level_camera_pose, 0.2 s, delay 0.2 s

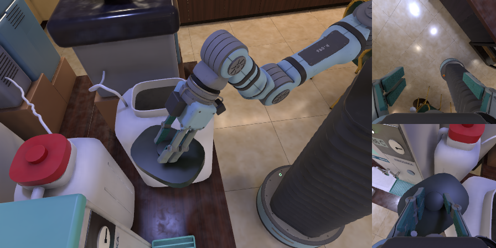R -77 407 244, -54 80 -26, -42 2 91, 42. L 601 410 -225, 0 100 0, -77 0 63, 120. Camera 1680, -6 80 60, 100 8 0
R481602311446580474458502591042 L650602194500600500423500563120

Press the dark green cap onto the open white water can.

R475589329455579459434501575032
